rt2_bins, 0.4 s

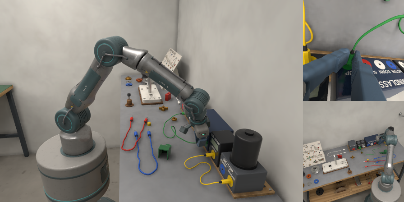R 627 -99 49, 19 34 -92, -17 93 31, 11. Base. Camera 425 -893 586, -2 92 -40, 100 2 0

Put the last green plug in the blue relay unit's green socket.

0 135 129 127 128 128 128 233 128 128 128
